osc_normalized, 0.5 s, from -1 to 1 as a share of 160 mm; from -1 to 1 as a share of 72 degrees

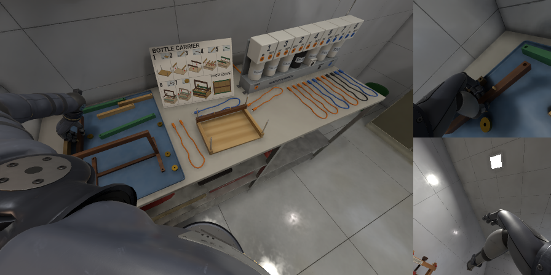R 418 18 908, 98 20 -2, 1 5 100, 96, tips 15 -12 123, 21 106 124, 4 106 125, -13 107 122, -28 104 102. L 269 778 24, 0 0 -100, 66 -75 0, 12, tips 15 -31 125, 21 -59 126, 4 -58 125, -13 -55 122, -28 -55 109. Base. Head 25 55. Camera 116 30 644, 52 24 -82, 42 -91 0

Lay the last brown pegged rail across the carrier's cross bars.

[0.000, 0.000, 0.000, 0.000, 0.000, 0.000, -1.00, 0.000, 0.000, 0.000, 0.000, 0.000, 0.000, 0.000, 0.000, 0.000, 0.000, 0.000, 0.000, 0.000, 0.000, 0.000, 0.006, -0.024, 0.345, 0.000, 0.000, -0.004, 1.00, 0.000, 0.000, 0.000, 0.000, 0.000, 0.000, 0.000, 0.000, 0.000, 0.000, 0.000, 0.000, 0.000, 0.000, 0.000, 0.000, 0.000, 0.000, 0.000, 0.000]
